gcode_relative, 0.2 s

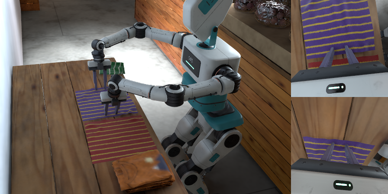R 571 -293 817, 0 21 -98, -100 0 0, 45. L 572 -24 818, 0 -37 -93, -100 0 0, 46. Base. Camera 929 1431 1864, -30 -79 -53, -95 32 6

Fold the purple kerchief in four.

T1 G91 G1 X0.0 Y0.1 Z-2.7
T2 G91 G1 X0.1 Y-0.1 Z-1.7
